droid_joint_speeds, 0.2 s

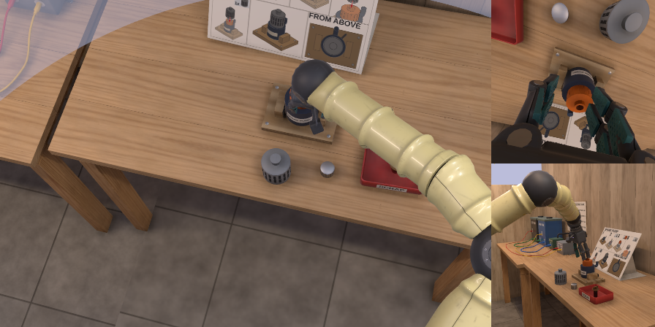R joints 122 9 66 92 -70 -61 57, 750 200 163, 24 16 -96, -34 94 7, 56. Torso joints 495. Camera 148 -124 1507, 28 26 -92, 52 -85 -8

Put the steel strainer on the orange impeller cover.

[-0.05, 0.19, 0.06, 0.35, -0.45, 0.17, -1.39, 0.50, 0.000]
